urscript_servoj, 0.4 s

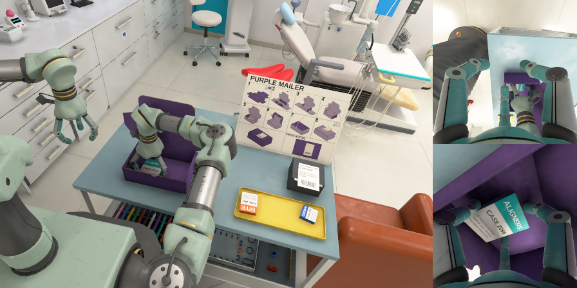R joints 97 8 -104 83 -109 93 -76, 518 9 19, 0 -1 -100, 52 -86 1, 83, tips 0 -55 146, 38 23 146, -44 25 147. L joints 125 42 -109 107 -98 106 56, 450 212 196, 0 0 -100, 87 49 0, 60, tips 0 38 147, 33 -19 147, -33 -19 147. Torso joints 330. Base. Camera -115 -286 809, 72 7 -69, 18 -98 9
servoj([1.6969, 0.1479, -1.8224, 1.4481, -1.9096, 1.6312, -1.3347]) # right
rq_move(105) # right
set_thumb([0.000, -0.055, 0.146]) # right
set_index([0.038, 0.023, 0.146]) # right
set_middle([-0.044, 0.025, 0.147]) # right
servoj([2.1810, 0.7327, -1.9028, 1.8752, -1.7162, 1.8588, 0.9754]) # left
rq_move(147) # left
set_thumb([0.000, 0.038, 0.147]) # left
set_index([0.033, -0.019, 0.147]) # left
set_middle([-0.033, -0.019, 0.147]) # left
set_torso([0.330])
set_base([0.000, 0.000, 0.0000])

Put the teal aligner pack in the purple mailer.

servoj([1.7941, 0.1500, -1.7969, 1.4423, -1.8502, 1.7056, -1.3838]) # right
rq_move(82) # right
set_index([0.050, 0.029, 0.146]) # right
set_middle([-0.048, 0.027, 0.147]) # right
set_index([0.034, -0.020, 0.147]) # left
set_base([0.000, 0.000, -0.0001])
